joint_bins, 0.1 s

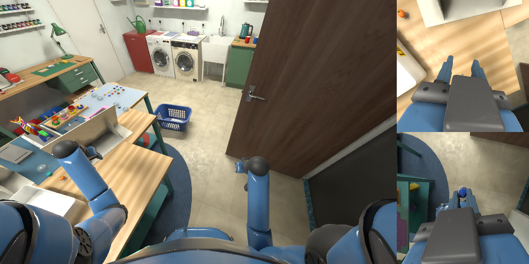R joints 2 -8 136 1 -103 -2, 431 -227 967, 41 0 -91, 0 -100 0, 19. L joints 43 19 108 4 -104 -7, 468 558 997, 33 22 -92, 57 -82 1, 46. Torso joints 706. Base. Head 0 49. Camera 109 0 1630, 66 0 -75, 0 -100 0

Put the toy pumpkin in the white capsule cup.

128 128 128 128 128 128 46 136 134 121 129 130 127 124 128 128 128 128 128 128
